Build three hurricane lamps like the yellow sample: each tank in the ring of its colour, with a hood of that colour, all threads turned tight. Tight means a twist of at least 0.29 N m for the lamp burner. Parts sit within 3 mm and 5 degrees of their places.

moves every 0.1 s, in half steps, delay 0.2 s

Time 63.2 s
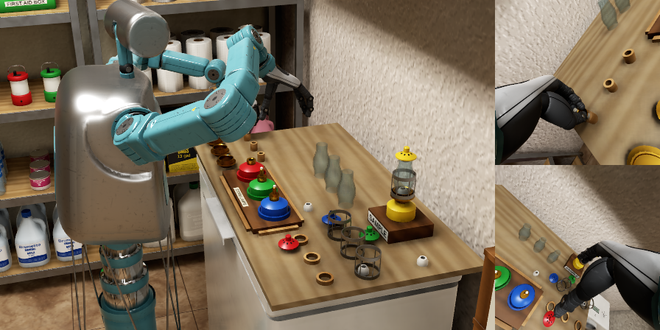C525 R519651645500600500596500527096t515488623i521606624m504606625e487620567 L490718790500600500400500507005t516462623i521443624m504441624e396655799

hold
Lt500499500i500500501
Li500501500m500501500
Li500502500m500502500
L500498500
L500492500
L500474500t500498499i500502499
L500452500t500496499m500502499
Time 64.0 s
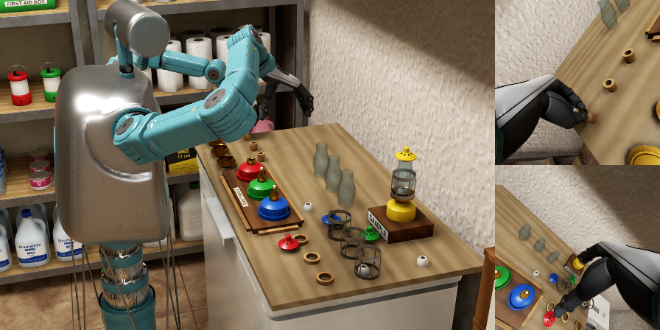C525 R519651645500600500596500527096t515488623i521606624m504606625e487620567 L490718790500600500400500507005t516462623i521444625m504441625e396655799

L502438481t500495499i500502499
L504434448500502500500
L504444420m500502499
L505460401500502498500i500502500m500503499
L507474393500504498500t500496499i500503500
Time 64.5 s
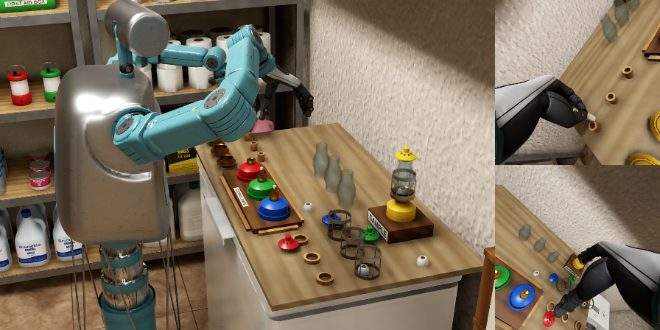C525 R519651645500600500596500527096t515488623i521606624m504606625e487620567 L491703781500600500400500507002t516460623i521445624m504442625e397653799

L507482391500504498500t500495498i499504499
L506486389500502498500t500494497m500504498e553496498
L506488389500502498500
L506488389500504498500t500493498i500503499m501505498
L506488387500504498500
